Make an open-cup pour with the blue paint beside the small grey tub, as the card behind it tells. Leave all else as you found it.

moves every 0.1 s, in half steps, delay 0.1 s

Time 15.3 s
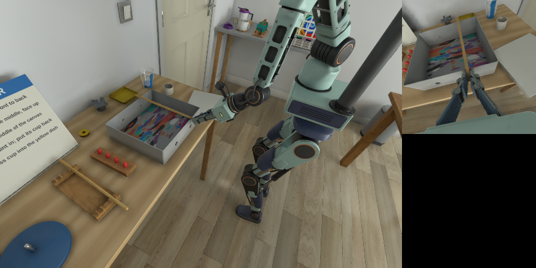C544 R511637412438572532545499589008e573503408

R500500500500500500500
hold
hold
hold
R500500500500500500516
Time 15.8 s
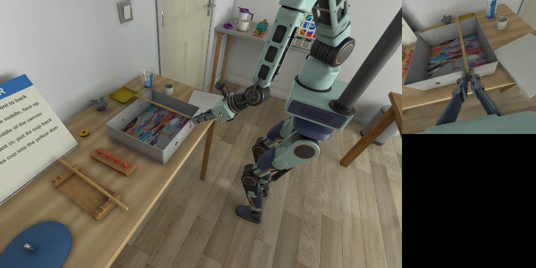C544 R511637412438572532545499589008e573502408

hold
hold
hold
hold
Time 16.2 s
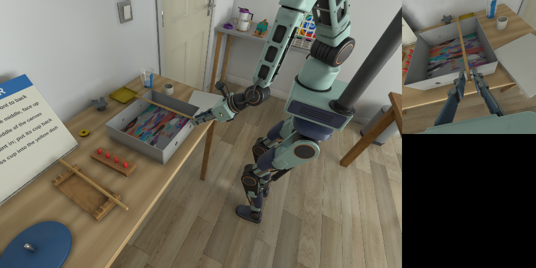C544 R511637412438572532545499589025e573502408

hold
R500504500504500507500
R500508500507500515500
R500510500514500523500
R500506500516500528500
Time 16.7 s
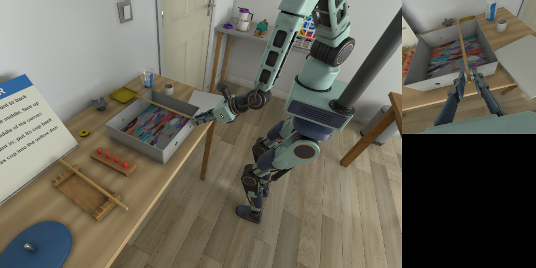C544 R511638412433566535545499589024e571508403

R500504497514500530500
R500502497513500528500
R500504500513500525500
R500504500509500521500
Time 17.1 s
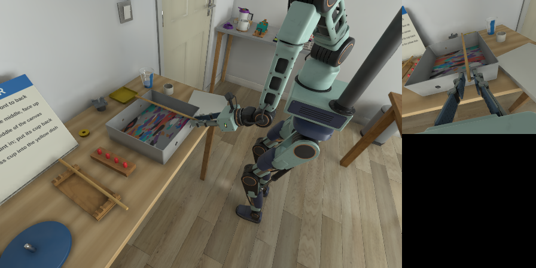C544 R511639412421546541545499589024e570520391

R500502500505500512500
R500500500503500503500
hold
hold
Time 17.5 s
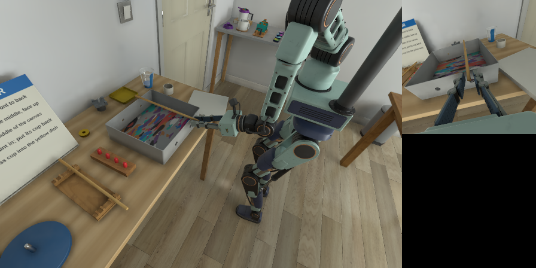C544 R511639412418538542545499589024e570524388

hold
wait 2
R497498503
R491496505
hold
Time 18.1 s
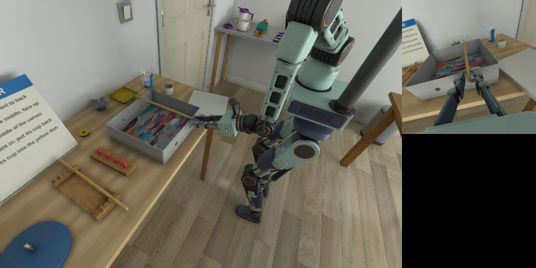C544 R510639412418539542545499589024e570524388

hold
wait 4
R500500500500500500476
hold
hold
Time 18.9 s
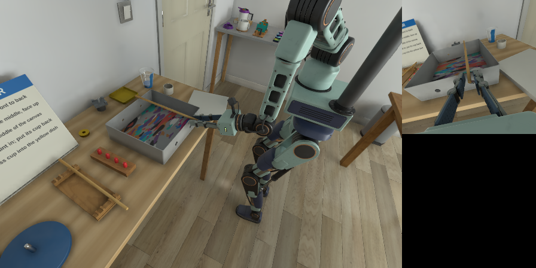C544 R510639412418539542545499589024e570523388

hold
hold
hold
hold
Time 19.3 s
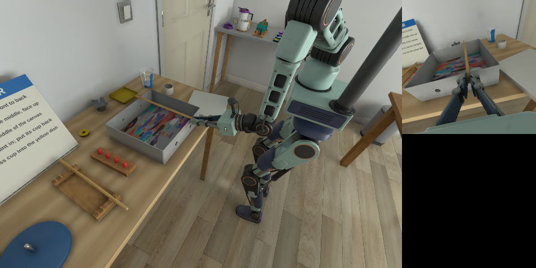C544 R510639412418539542545499589008e570523388

hold
R521488491
R546478480
R568482466
R579494460
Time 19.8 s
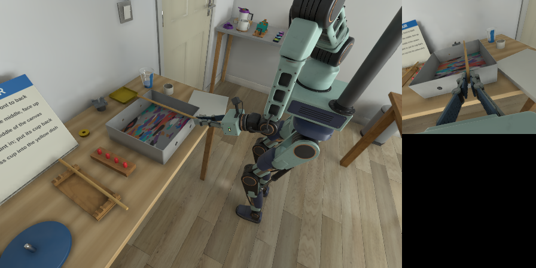C544 R515636410418539542545499589008e572521388

R588500455
R591502456
R591502453
R592502452
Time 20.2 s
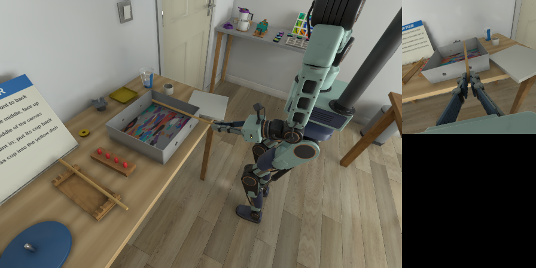C544 R535635400418539542545499589008e583521378

R592500454
R591500456
R589502454
R591502453
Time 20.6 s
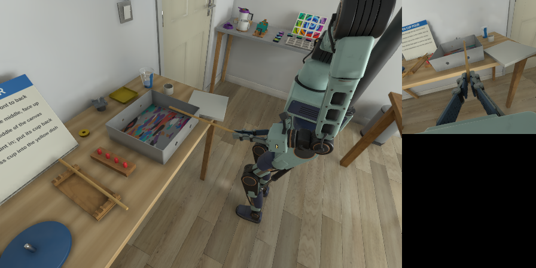C544 R553635391418538542545499589008e590523372

R591502453
R589502454
R588512455
R588526455
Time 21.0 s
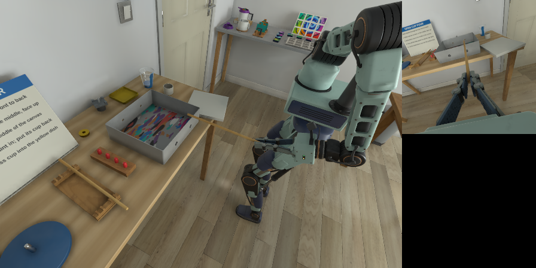C544 R573635381418538542545499589008e601526365

R581542456
R573552460
R554554471e524562475
R534550482e507554484
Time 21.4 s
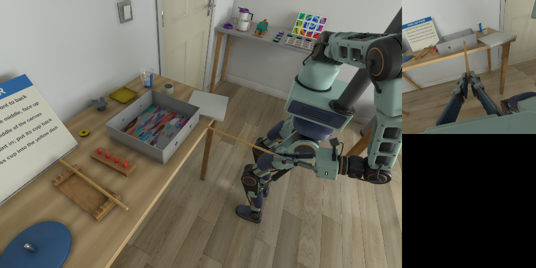C544 R593645371418538543546498589008e613542356

R500532500e491528495
R478516511e483510501
R478506511
R491502505499500498500
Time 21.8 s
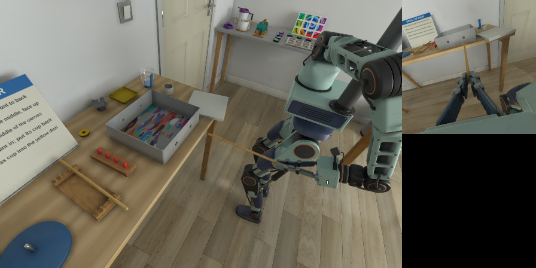C544 R593651371418538542545499589008e612546355

hold
hold
hold
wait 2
R481498511501500502500
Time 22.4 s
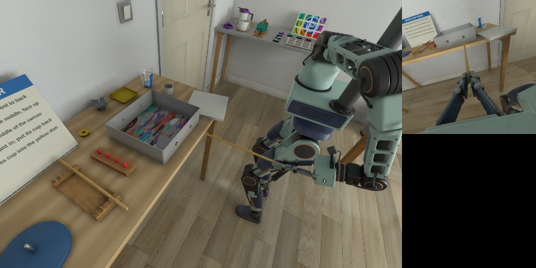C544 R592651371418539542545499589008e611545356

R460496523
R449496527
R451496525
R454498523501500502500
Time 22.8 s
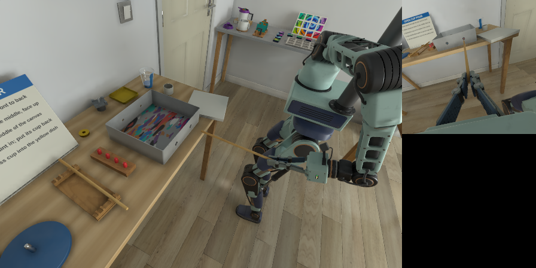C544 R583650376418538542545499589008e605543358

R458500522
R475500513
hold
hold
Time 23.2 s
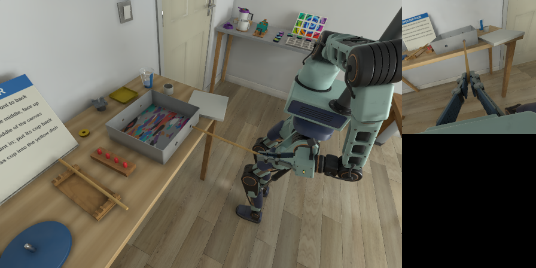C544 R576650379418538542545498589008e602542359

hold
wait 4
R500502503
R497504505
R491504508
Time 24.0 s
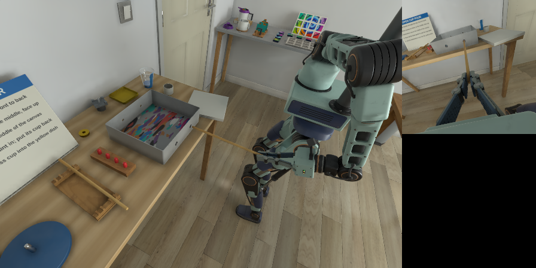C544 R577650379418538542545498589008e602542359

R486502509
R485500510
R485500507
R491500505
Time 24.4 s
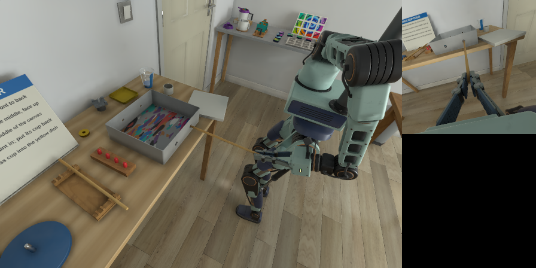C544 R574651381418538542545498589008e601542359

hold
hold
hold
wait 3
R478500511
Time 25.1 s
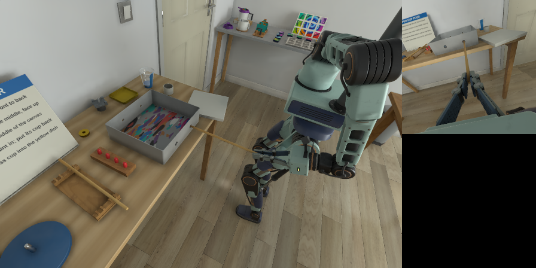C544 R573651382418538542545498589008e600542360

R455500522
R438498531
R430498535
R424498537e454488526
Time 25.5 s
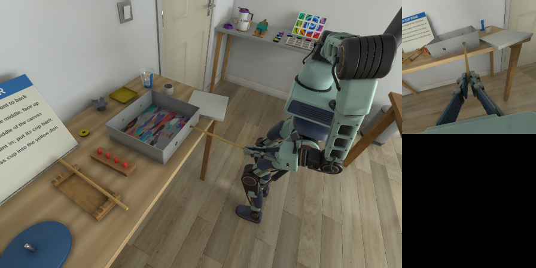C544 R561651388418538543545498589008e594540363

R424498540e451490528
R422498541
R423498538
R427498535
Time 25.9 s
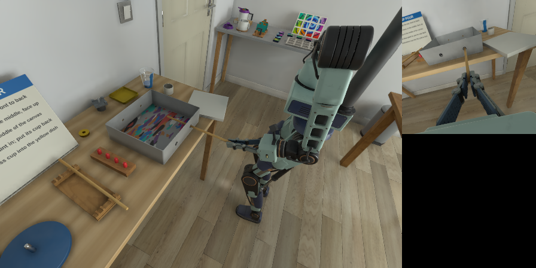C544 R544651396418538542545498589008e584538369

R433498535
R445498531
R458498522
R476500512
